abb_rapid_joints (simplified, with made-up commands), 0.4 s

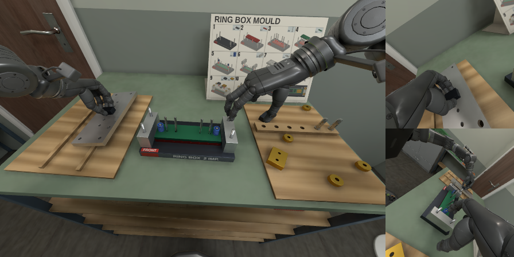R joints 133 59 -95 103 135 -70 -41, 476 -173 112, 2 10 -99, 9 99 10, 80, tips 16 -2 125, 23 92 126, 6 95 125, -10 40 66, -21 39 60. L joints 122 61 -94 105 80 -59 44, 606 245 47, 7 -18 -98, -99 13 -10, 18, tips 16 -32 124, 22 -65 126, 4 -66 126, -12 -59 122, -27 -61 109. Torso joints 114. Base. Head -4 30. Camera 227 -6 338, 69 -7 -72, -8 -100 2
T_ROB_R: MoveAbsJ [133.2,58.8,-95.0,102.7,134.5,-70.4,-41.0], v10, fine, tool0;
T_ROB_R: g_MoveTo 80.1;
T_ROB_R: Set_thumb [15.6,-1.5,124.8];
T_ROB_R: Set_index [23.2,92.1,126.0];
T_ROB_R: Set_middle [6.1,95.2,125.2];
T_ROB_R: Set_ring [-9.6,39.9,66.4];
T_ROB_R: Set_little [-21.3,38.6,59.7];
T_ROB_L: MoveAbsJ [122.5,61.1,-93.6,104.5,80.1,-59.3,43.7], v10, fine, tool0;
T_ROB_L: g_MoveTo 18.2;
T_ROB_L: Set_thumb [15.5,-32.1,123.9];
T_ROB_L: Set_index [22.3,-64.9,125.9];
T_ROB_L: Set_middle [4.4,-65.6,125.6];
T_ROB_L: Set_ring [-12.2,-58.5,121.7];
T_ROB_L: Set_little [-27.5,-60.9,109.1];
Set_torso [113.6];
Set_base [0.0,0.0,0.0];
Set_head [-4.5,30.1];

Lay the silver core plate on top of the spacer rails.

T_ROB_R: MoveAbsJ [135.8,67.7,-97.8,97.3,133.6,-82.2,-49.5], v300, fine, tool0;
T_ROB_R: g_MoveTo 48.0;
T_ROB_R: Set_thumb [14.8,15.9,124.6];
T_ROB_R: Set_index [23.3,77.4,125.5];
T_ROB_R: Set_middle [6.0,76.3,125.3];
T_ROB_R: Set_ring [-9.7,40.0,67.2];
T_ROB_R: Set_little [-21.0,38.6,59.5];
T_ROB_L: MoveAbsJ [125.1,60.4,-92.0,103.5,82.5,-62.1,42.7], v60, fine, tool0;
T_ROB_L: g_MoveTo 3.2;
T_ROB_L: Set_thumb [19.0,-61.4,111.8];
T_ROB_L: Set_index [20.7,-46.6,119.5];
T_ROB_L: Set_middle [4.6,-54.6,121.3];
T_ROB_L: Set_ring [-12.3,-58.5,121.8];
T_ROB_L: Set_little [-27.4,-61.6,109.2];
Set_torso [111.7];
Set_base [-0.1,-0.1,0.0];
Set_head [-4.4,30.1];
